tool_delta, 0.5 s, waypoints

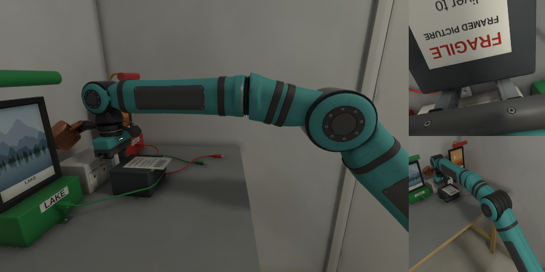R -256 273 551, 4 100 -1, -15 0 -99, 46. Camera 308, -1 28 96, 100 2 0

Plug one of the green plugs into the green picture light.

R521500501500501500500
